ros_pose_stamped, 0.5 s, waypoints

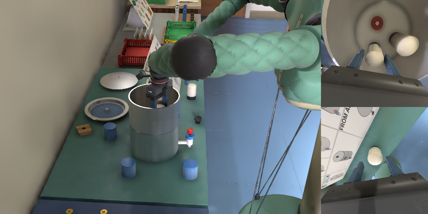R 507 -377 104, 0 0 -100, -72 -69 0, 64. L 641 98 215, 0 0 -100, -56 -83 0, 57. Base. Camera 550 1469 1058, 5 -85 -52, -100 -6 0
right_pose: {position: {x: 0.5067, y: -0.3767, z: 0.1041}, orientation: {x: 0.919, y: -0.393, z: -0.002, w: 0.001}}
right_gripper: {position: 0.0644}
left_pose: {position: {x: 0.6406, y: 0.0981, z: 0.2152}, orientation: {x: 0.956, y: -0.294, z: 0.000, w: 0.001}}
left_gripper: {position: 0.0574}
base: {forward: 0.0000, left: 0.0000, turn_left: 0.000}

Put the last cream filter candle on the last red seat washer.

right_pose: {position: {x: 0.5068, y: -0.3768, z: 0.1041}, orientation: {x: 0.919, y: -0.393, z: -0.002, w: 0.001}}
left_pose: {position: {x: 0.6406, y: 0.0980, z: 0.2151}, orientation: {x: 0.968, y: 0.249, z: 0.002, w: 0.005}}
